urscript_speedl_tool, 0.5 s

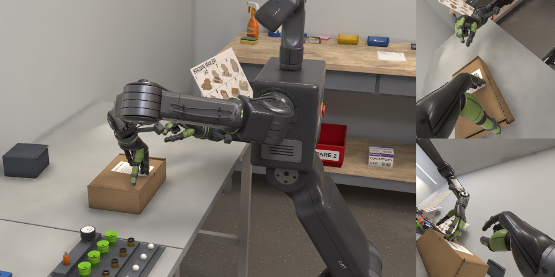R -122 716 1829, -71 35 -61, -26 -94 -23, 0, tips 15 45 124, 21 74 125, 6 45 65, -10 42 58, -21 41 52. L -193 759 1629, 0 99 -13, -20 -13 -97, 96, tips 15 12 123, 21 -104 125, 5 -106 125, -12 -107 122, -28 -104 102. Base. Camera 1704, 0 36 93, 100 -1 0

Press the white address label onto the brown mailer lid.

speedl(in_tool([0.000, 0.000, 0.000, 0.00, 0.00, 0.00]), a=5) # right
rq_move(255) # right
set_thumb([0.000, 0.000, 0.000]) # right
set_index([0.000, 0.000, 0.000]) # right
set_middle([0.000, 0.000, 0.000]) # right
set_ring([0.000, 0.000, 0.000]) # right
set_little([0.000, 0.000, 0.000]) # right
speedl(in_tool([-0.051, -0.005, 0.003, 0.02, -0.01, -0.01]), a=5) # left
rq_move(0) # left
set_thumb([0.000, 0.000, 0.000]) # left
set_index([0.000, 0.000, 0.000]) # left
set_middle([-0.002, 0.000, 0.000]) # left
set_ring([0.000, 0.000, 0.000]) # left
set_little([0.000, 0.000, 0.000]) # left
set_base([0.000, 0.000, 0.000])
